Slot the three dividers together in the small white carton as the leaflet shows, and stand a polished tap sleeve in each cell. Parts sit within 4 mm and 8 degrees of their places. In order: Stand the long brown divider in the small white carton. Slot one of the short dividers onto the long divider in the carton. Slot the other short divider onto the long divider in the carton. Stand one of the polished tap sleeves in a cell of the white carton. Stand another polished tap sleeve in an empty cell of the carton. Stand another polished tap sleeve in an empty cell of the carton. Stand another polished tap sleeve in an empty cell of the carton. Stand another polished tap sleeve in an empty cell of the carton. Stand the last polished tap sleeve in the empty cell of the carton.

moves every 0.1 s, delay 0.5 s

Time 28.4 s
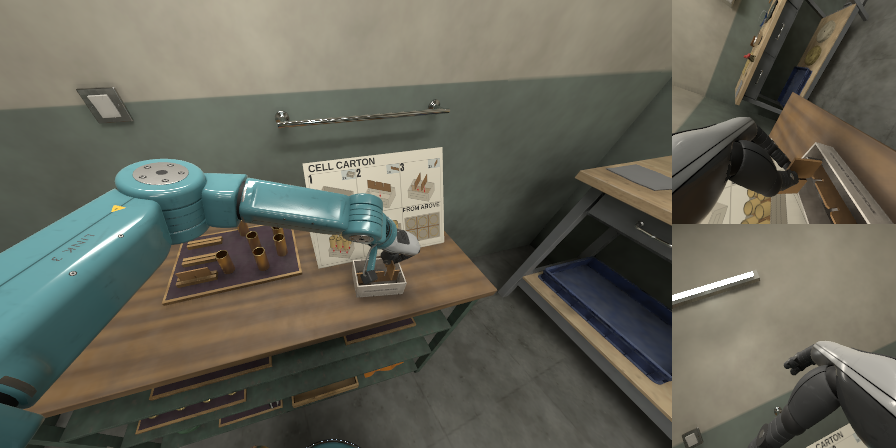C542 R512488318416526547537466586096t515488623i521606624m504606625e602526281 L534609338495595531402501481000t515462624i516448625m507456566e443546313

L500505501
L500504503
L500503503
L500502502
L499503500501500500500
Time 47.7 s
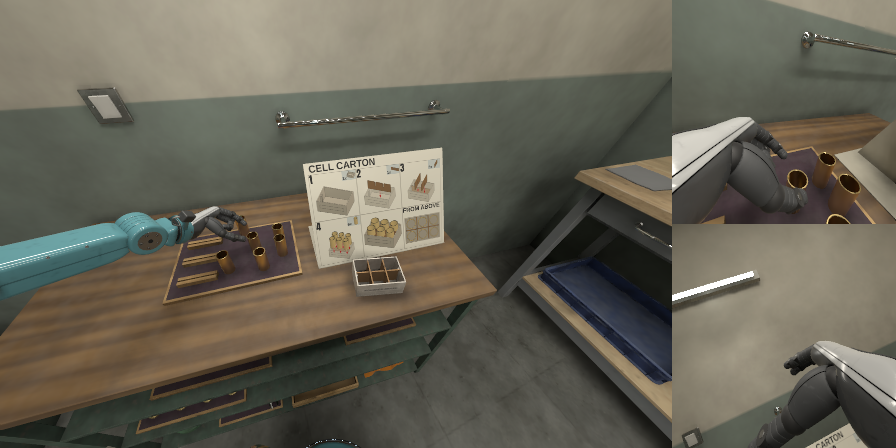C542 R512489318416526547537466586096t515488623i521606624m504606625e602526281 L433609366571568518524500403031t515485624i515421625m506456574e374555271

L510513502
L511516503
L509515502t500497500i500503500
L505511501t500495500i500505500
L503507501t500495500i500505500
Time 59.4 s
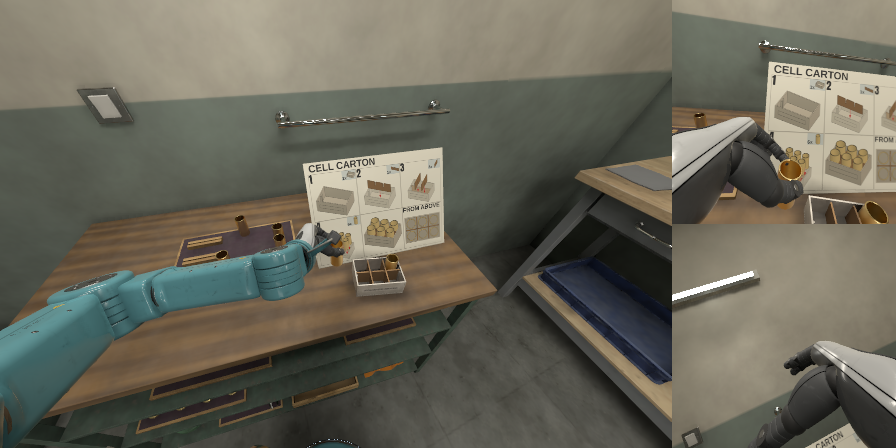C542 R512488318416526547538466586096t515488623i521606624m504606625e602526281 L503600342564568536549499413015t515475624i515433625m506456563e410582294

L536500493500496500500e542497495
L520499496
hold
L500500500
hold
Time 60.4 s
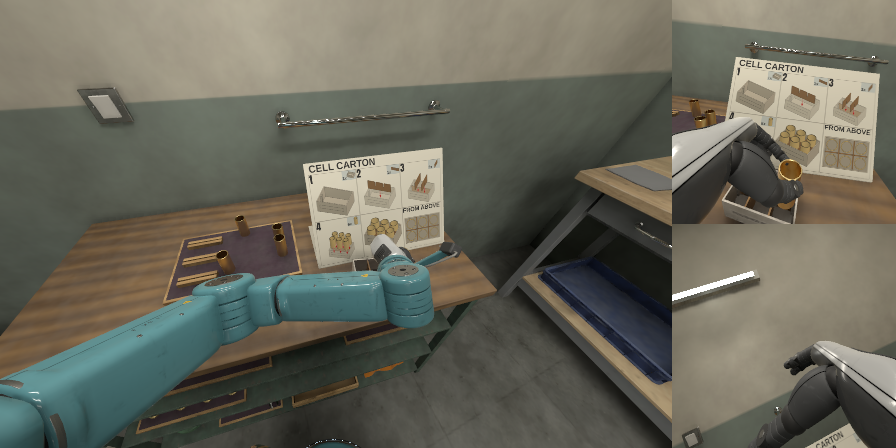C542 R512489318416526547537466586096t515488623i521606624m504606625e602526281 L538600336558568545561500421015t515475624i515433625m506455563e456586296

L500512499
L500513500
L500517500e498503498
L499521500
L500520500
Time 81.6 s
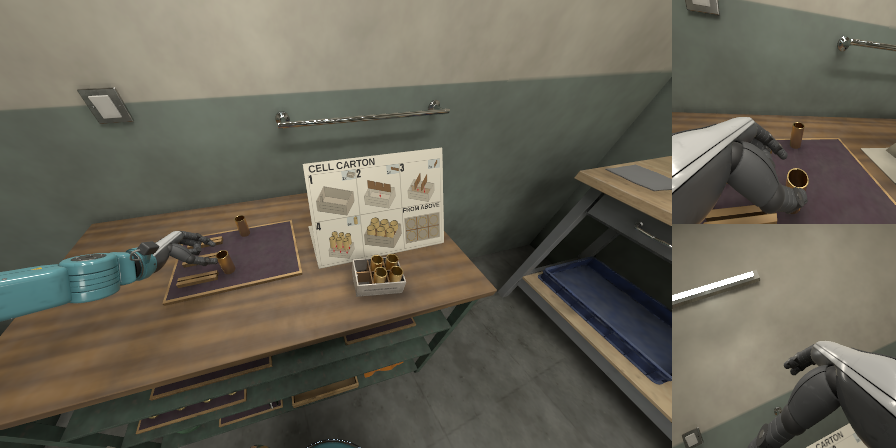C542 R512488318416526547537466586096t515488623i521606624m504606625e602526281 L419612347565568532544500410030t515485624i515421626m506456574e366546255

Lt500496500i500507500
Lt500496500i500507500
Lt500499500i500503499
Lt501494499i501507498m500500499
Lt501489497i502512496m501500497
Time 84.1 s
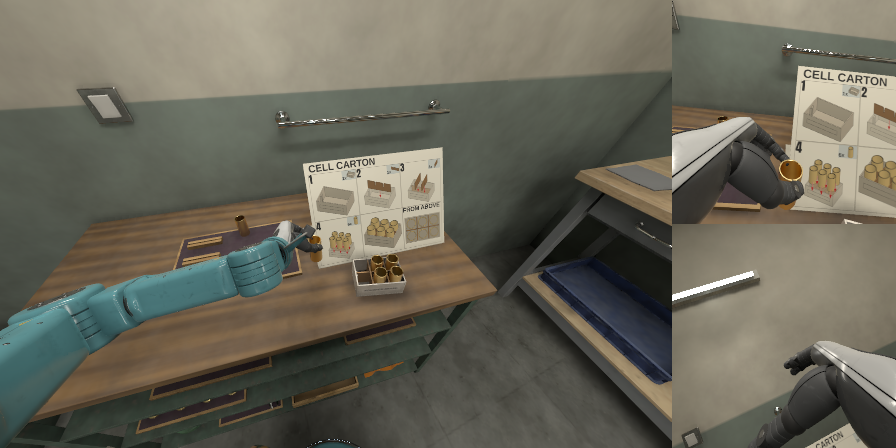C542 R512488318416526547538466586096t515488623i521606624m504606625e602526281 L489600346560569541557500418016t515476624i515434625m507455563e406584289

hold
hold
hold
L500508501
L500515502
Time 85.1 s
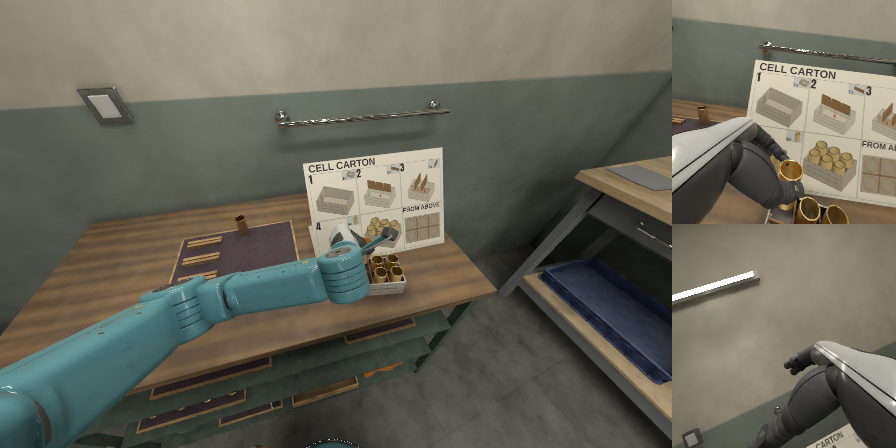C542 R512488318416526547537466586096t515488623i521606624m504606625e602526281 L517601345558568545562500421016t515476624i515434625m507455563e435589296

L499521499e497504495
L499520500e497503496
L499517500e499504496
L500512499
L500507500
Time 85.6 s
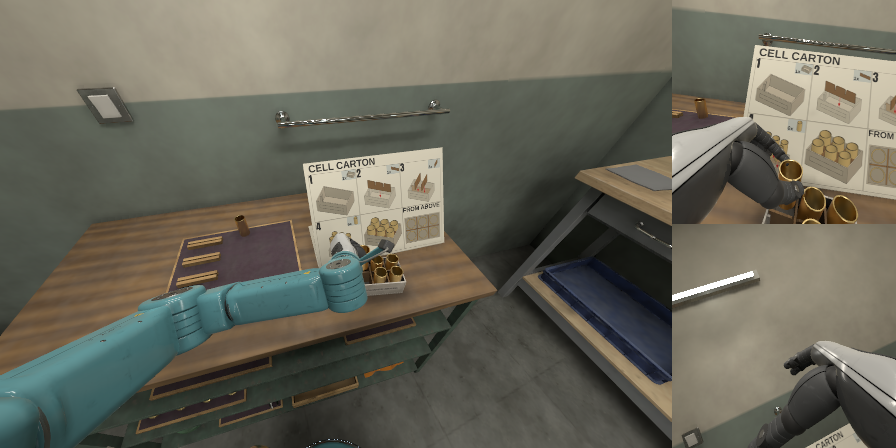C542 R512488318416526547537466586096t515488623i521606624m504606625e602526281 L517609345558568545562500421016t515476624i515434625m507455563e434592293

hold
hold
hold
Lt500489498i501510498
L500500500t500496499i500503499
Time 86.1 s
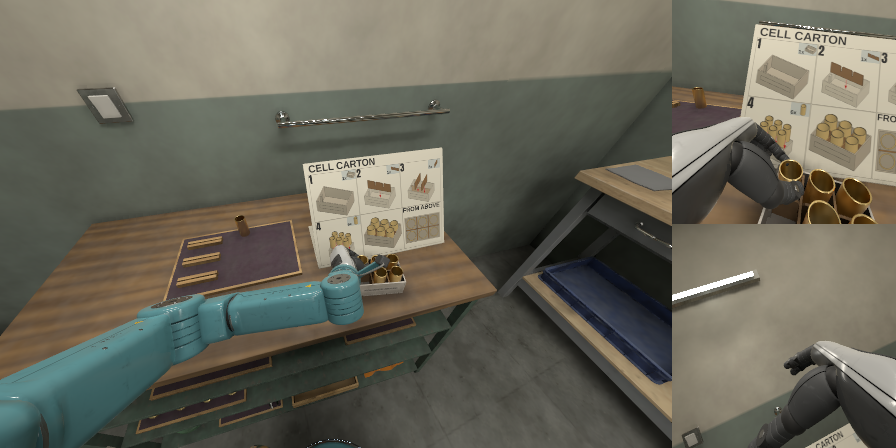C542 R512489318416526547537466586096t515488623i521606624m504606625e602526281 L517619345558568545562500421016t515476624i515434625m507455563e434595291

Lt500501500i500499500
Lt500501500i500499500
Lt500502500i500499500
L500498500t500502500i500498500
L500492500t500506500i500493500m500500502
L499485500501500501500t500502500i500496500m500501504
L491474503502498505500t500506500i500493500m500501507
L481465505504496508500t500503500i500495500m500501507e496485513
L468469508504496509500m500500506e483484512
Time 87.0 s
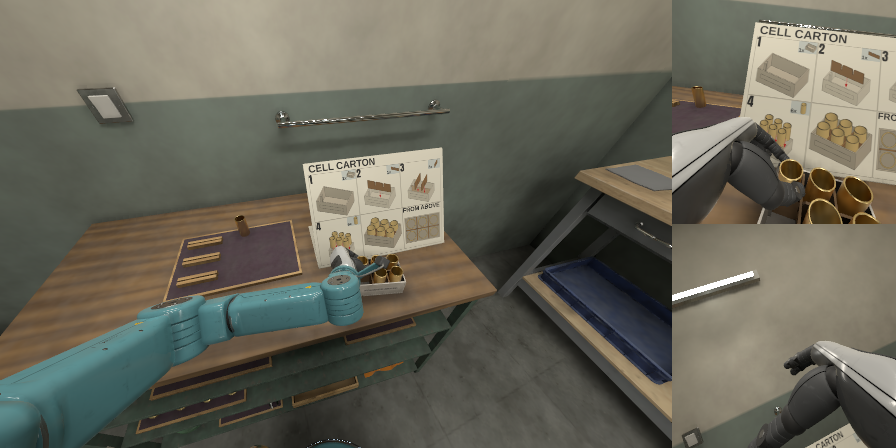C542 R512488318416526547537466586096t515488623i521606624m504606625e602526281 L517619345558568545562500421019t516478624i515432625m507455563e434595291

L457478509504497507500i500498500e468487505
L449490510503499502500e453490495
L446499509501502497500m500500501e443490487
L445503509500503495500e440488480
L445504509499502495500e443484476
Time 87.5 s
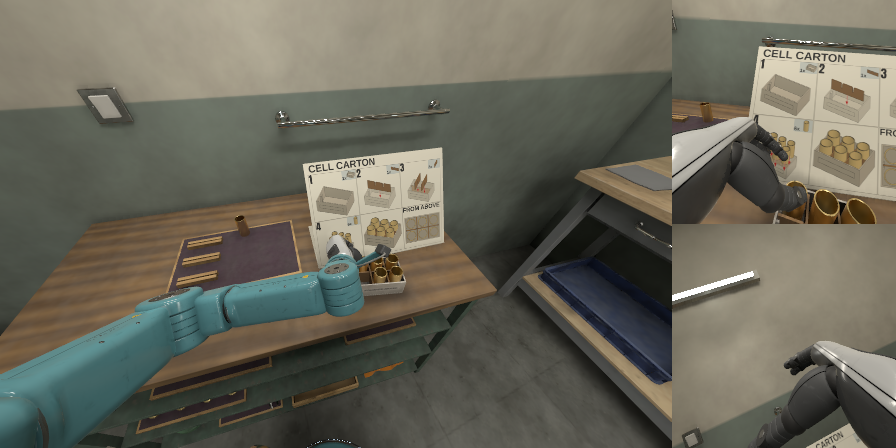C542 R512488318416526547537466586096t515488623i521606624m504606625e602526281 L512609347552570549564506423029t515484624i515424626m507457570e433591294

L446504509500502495500e446479473
L446504509500503495500e450476471
L445504510500503495500e455473471
L446504513499502495500e463471473
L448504517e472473478
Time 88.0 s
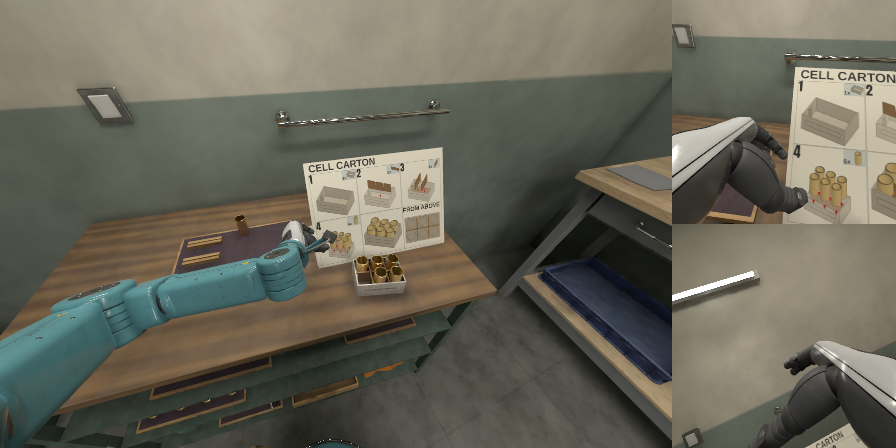C542 R512488318416526547537466586096t515488623i521606624m504606625e602526281 L485603352550569552564511424030t515485624i515422626m507456574e407585290

L450504521499501498500
L453504527498500499500
L455503532498499500500
L457503534498499501500
L459504534497499502500
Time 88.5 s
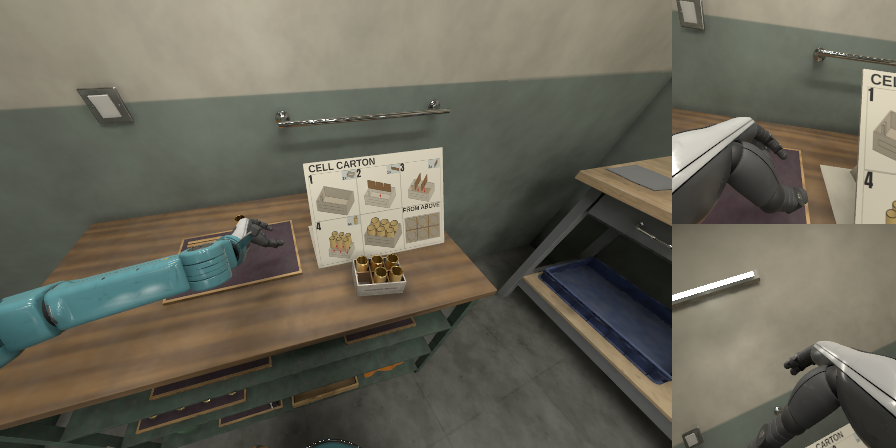C542 R512488318416526547537466586096t515488623i521606624m504606625e602526281 L456606357559565549561504421030t515485624i515422626m507456574e382571275

L465503531498499503500
L473503525498499502500
L484501514499499501500
hold
L500500500
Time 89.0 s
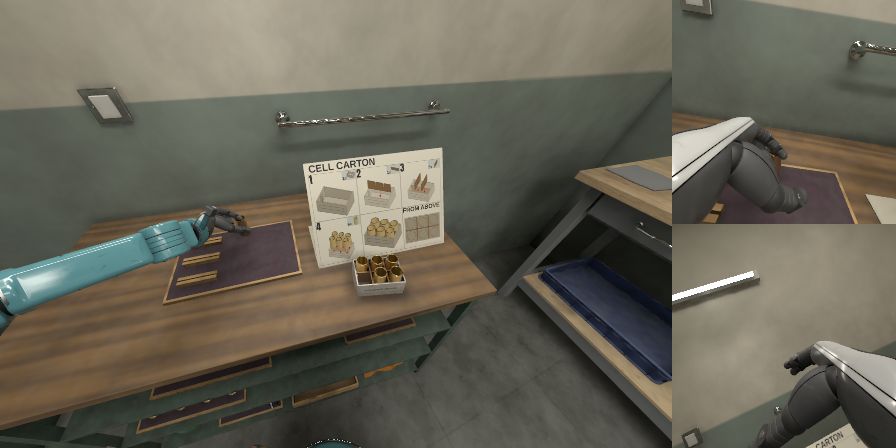C542 R512489318416526547538466586096t515488623i521606624m504606625e602526281 L430608372560565546561501421030t515485624i515422626m507456574e376563272

hold
hold
hold
L504508503
L507515505e507507508
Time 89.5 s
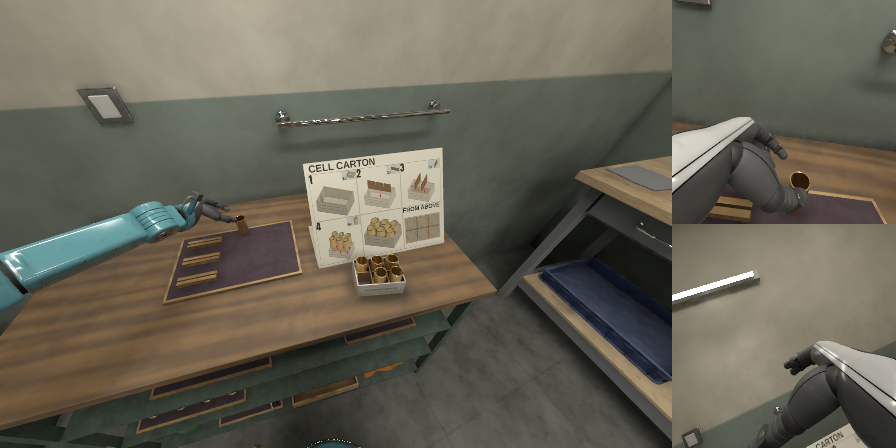C542 R512489318416526547538466586096t515488623i521606624m504606625e602526281 L418609383558568545562500421030t515485624i515422626m507456574e378562276

L507517506
L507515506t500497500i500503500
L504511504t500495500i500505500
L503507502t500495500i500505500
Lt500496500i500505500
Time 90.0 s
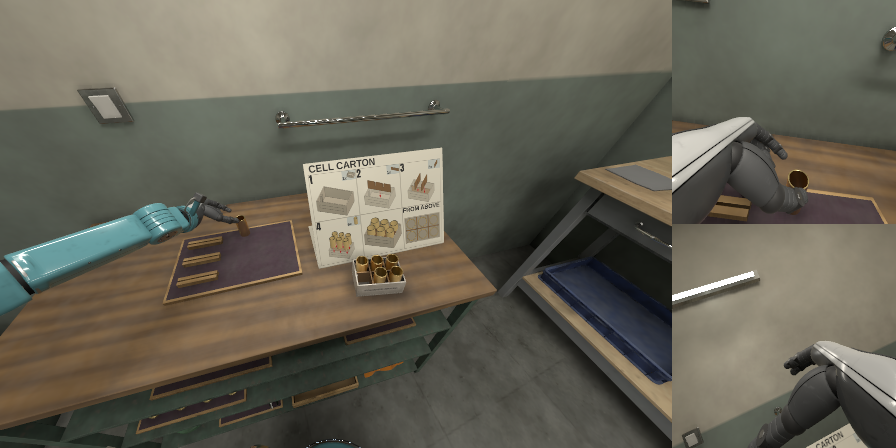C542 R512488318416526547537466586096t515488623i521606624m504606625e602526281 L420611384558568545562500421030t515485624i515422626m507456574e379563277

Lt500496500i500505500
Lt500496500i500506500
Lt500496500i500506500
Lt500496500i500506500
Lt499498499i500503499
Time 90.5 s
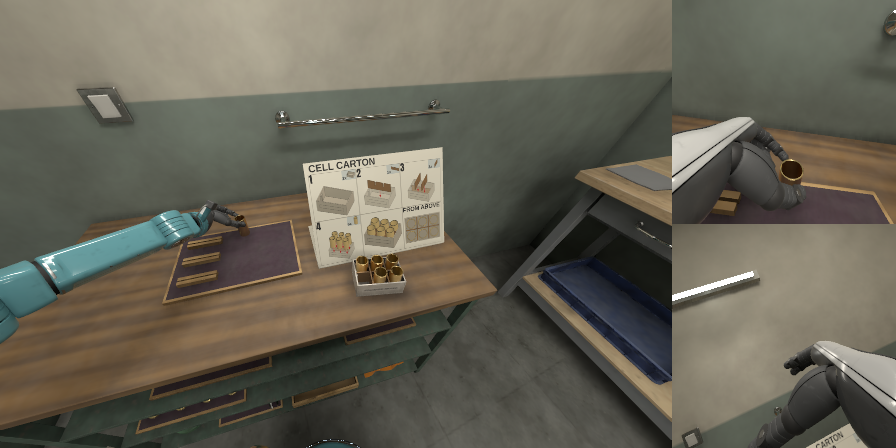C542 R512488318416526547538466586096t515488623i521606624m504606625e602526281 L422617386558568545562500421023t515480624i515427626m507456574e382567280

Lt500493499i501508498m500500499
L502499499t501488497i502512496m500500497
L510490495500499500500t501487497i502513496
L520479489t501486497i502514497m500500497
L528470484500499500500m500500497
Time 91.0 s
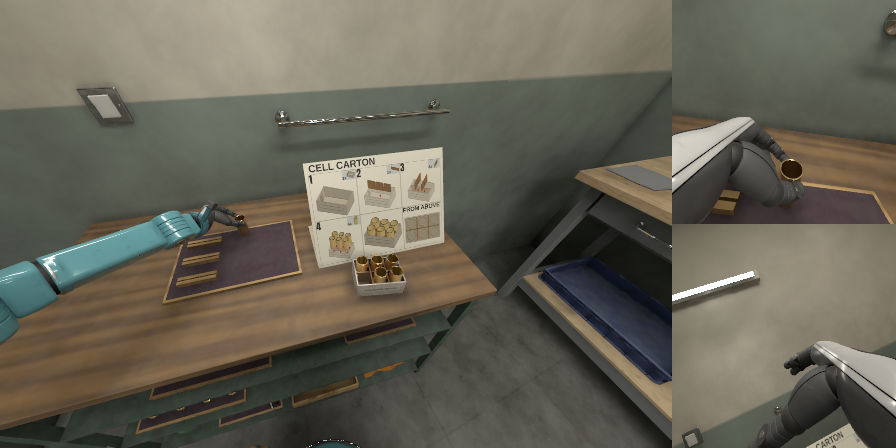C542 R512488318416526547537466586096t515488623i521606624m504606625e602526281 L422617386558568545562500421017t516476625i515432626m507456574e383567280

L533467482500499500500m500500497
L537470479500499500500m500500497e499493502
L540475477500498499500
L541482474501498498500t502486497m500500497
L543489473501499497500
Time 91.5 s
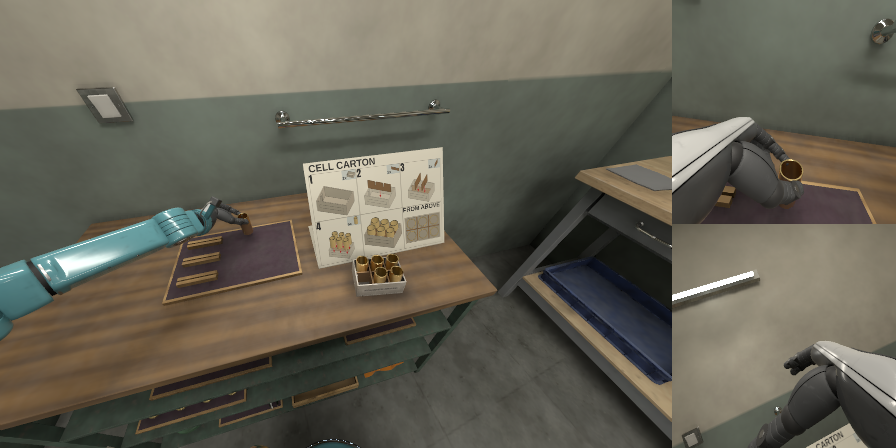C542 R512488318416526547537466586096t515488623i521606624m504606625e602526281 L428611382557568546563500422015t515475624i515434626m507456570e382566279

L543494472501499497500m500500497
L543498470501499497500e517516511
L543500470502498497500e520518512
L544501471502498497500m500499499e525521513
L544501470501499497500e530523512
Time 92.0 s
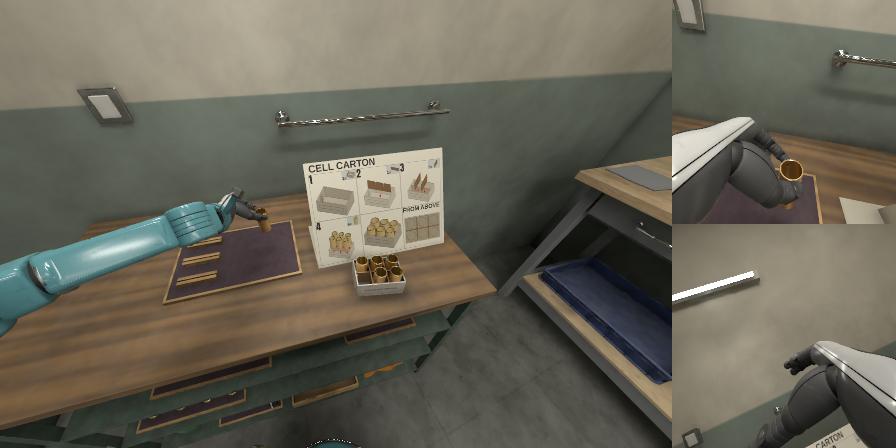C542 R512489318416526547537466586096t515488623i521606624m504606625e602526281 L449598370556567549565500424015t515475624i516434626m507456566e382565280

L543501470501499497500e533523512
L543501470502498497500e538523511
L544500471502498497500e542523510
L544500471501498498500e546521509
L545502473e549519508
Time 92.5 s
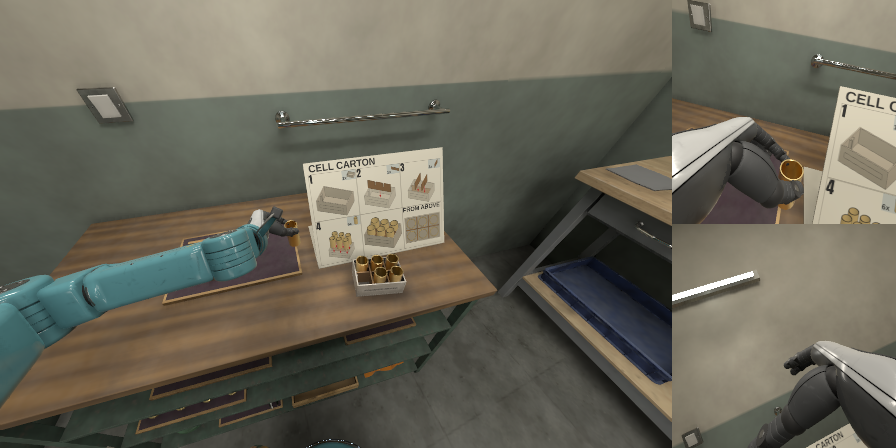C542 R512488318416526547537466586096t515488623i521606624m504606625e602526281 L473597354558562552568498426016t515475624i515434626m507456563e392575286

L547504479499499502500e554514508
L548506487496500505500e556507509
L542506496495501508500t503487497i501513496e549499508
L532505503495501509500e538495507
L517503503496501506500
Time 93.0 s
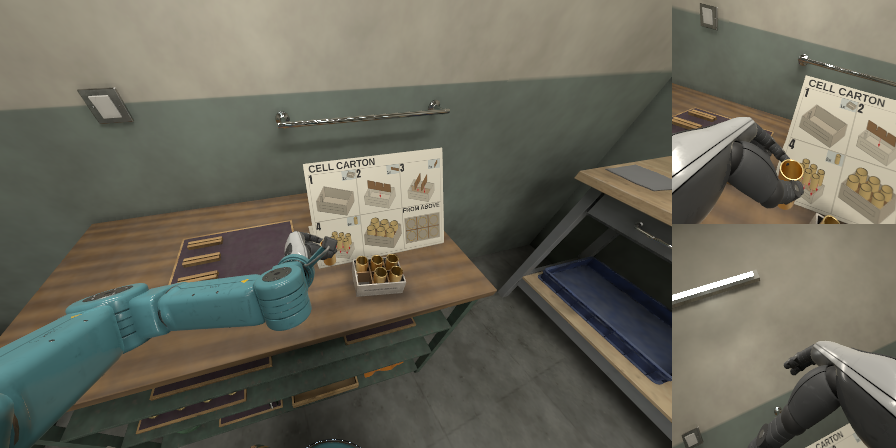C542 R512489318416526547538466586096t515488623i521606624m504606625e602526281 L494597340559558556570497429016t515475624i515434626m507455563e413587291

L505501501
hold
hold
L499507501500500499500
L498514502501501499500
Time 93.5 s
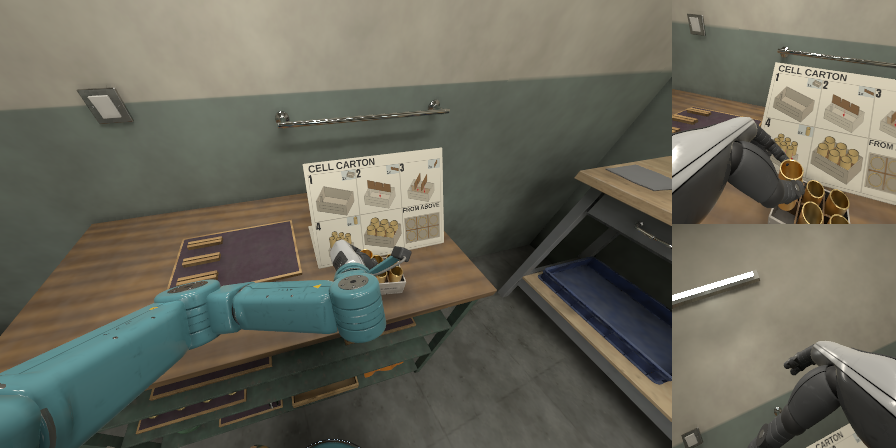C542 R512488318416526547538466586096t515488623i521606624m504606625e602526281 L517600334552568552570500429016t516476624i515434626m507455563e440590295

L497515502
L499512501
L500512500
L500514500
L500518500e497503496
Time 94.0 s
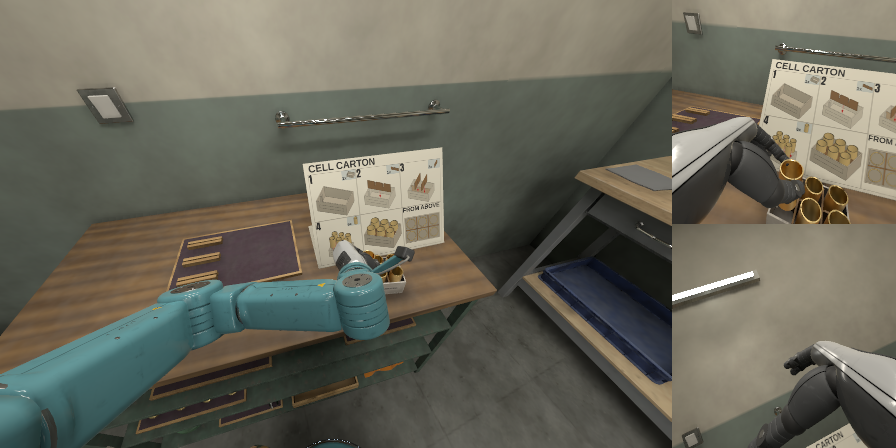C542 R512488318416526547537466586096t515488623i521606624m504606625e602526281 L517603334552568551570500428016t516476624i515434626m507455563e441590295

L500521499e497504496
L500519499t500486497i502513496e498505495
L500516500e499505495
L500511500e499503497
L500507499
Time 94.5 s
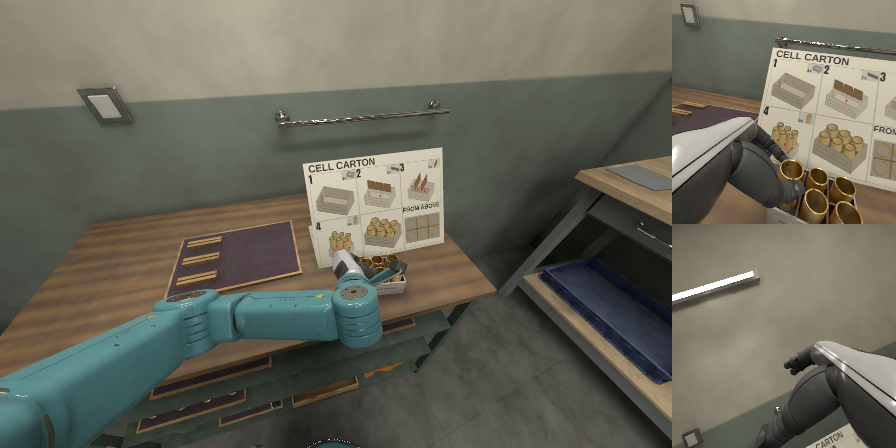C542 R512488318416526547537466586096t515488623i521606624m504606625e602526281 L517610335553568551569500428016t516476624i515434626m507455563e439593293

L500503500
L500501500
hold
hold
Lt500493499i501507499
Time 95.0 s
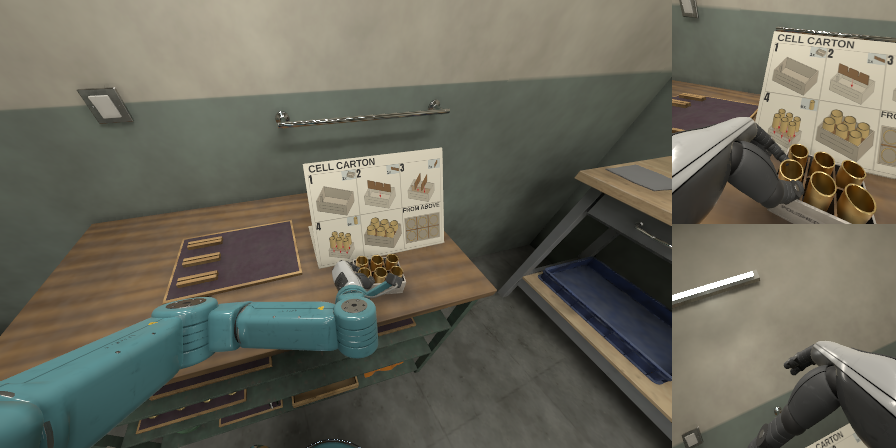C542 R512488318416526547537466586096t515488623i521606624m504606625e602526281 L517619335553568551569500428016t515475624i515434625m507455563e438595291

L500500500t499500500i500501500
Lt500501500i500499500
Lt500502500i500499500
Lt500502500i500498500
L500497500t500502500i500497500
L500485500t500506500i500492500m500501504
L500472500t500501500i500498500m500502507
L500467500t500504500i500495500m500502507e505489510
L501469500t500509500i501491500m499500506e506488511
L500481500t500514500i501485500m499499504
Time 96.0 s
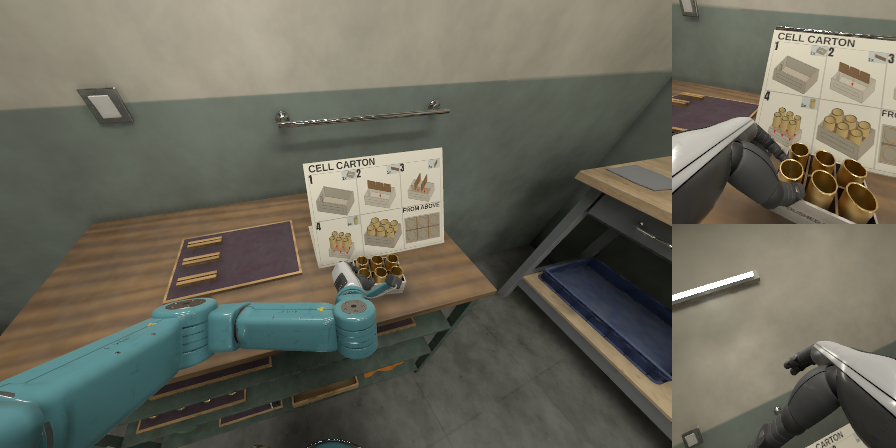C542 R512488318416526547537466586096t515488623i521606624m504606625e602526281 L517619335553568551569500428020t515478625i515431626m507455563e438595290

L500494500t500517500i500483500m500499503
Lt500518500i500483500
L500500501t500517498i500485498m500500501
Lt500511498i500489498
hold
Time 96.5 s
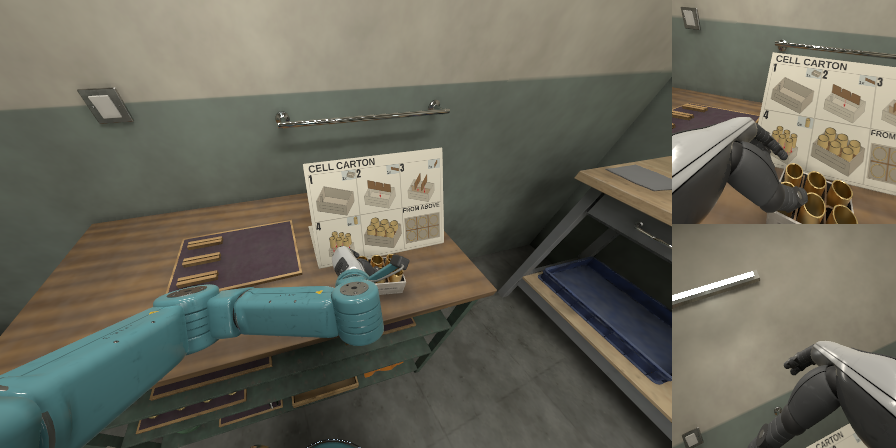C542 R512488318416526547537466586096t515488623i521606624m504606625e602526281 L517605335553568551569500428033t515487625i515420626m506457572e439592294

hold
hold
hold
hold
hold
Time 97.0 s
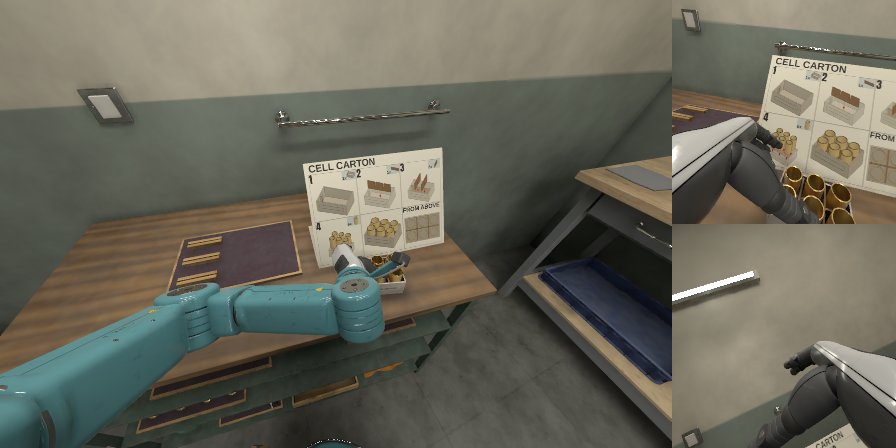C542 R512488318416526547537466586096t515488623i521606624m504606625e602526281 L517605335553568551569500428069t515511623i515397625m506457574e440591295

hold
hold
hold
hold
hold
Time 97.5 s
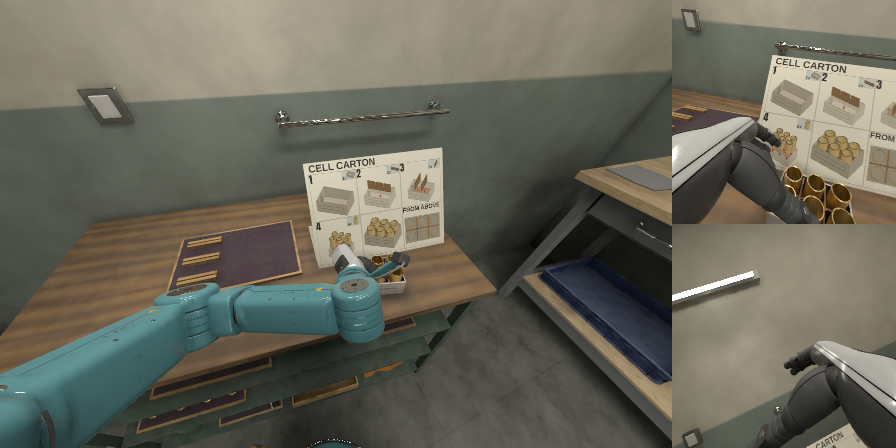C542 R512488318416526547537466586096t515488623i521606624m504606625e602526281 L517605335553568551569500428071t515512623i515394623m506457574e440591295

hold
hold
hold
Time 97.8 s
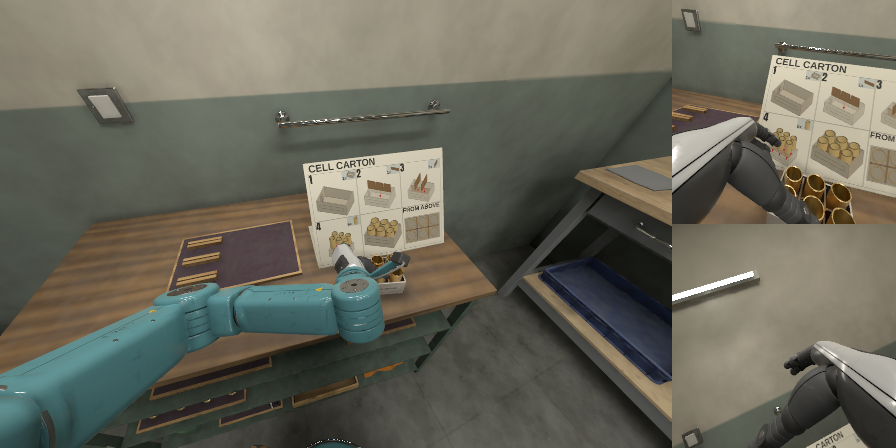C542 R512488318416526547537466586096t515488623i521606624m504606625e602526281 L517605335553568551569500428071t515512623i515394623m506457574e440591295

hold
hold
hold
hold
hold
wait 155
done
